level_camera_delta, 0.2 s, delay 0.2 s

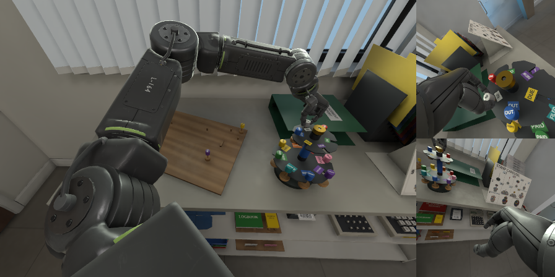R 476 352 -66, -22 96 15, 56 0 83, 26, tips 13 13 104, 13 66 106, 5 37 62, -8 34 56, -18 33 50. L 316 348 425, 2 100 0, -98 2 -20, 6, tips 13 -25 104, 13 -51 106, 5 -37 56, -9 -34 50, -18 -34 45. Base. Head 49 45. Camera 555, 0 70 71, 100 0 0

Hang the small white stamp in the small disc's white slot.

R500500500500500500499t500500500m500500500r500500500l500500500 L501503496500500500494t501492498i501507498m500500500r500500500l500500500 B500500500 E499500
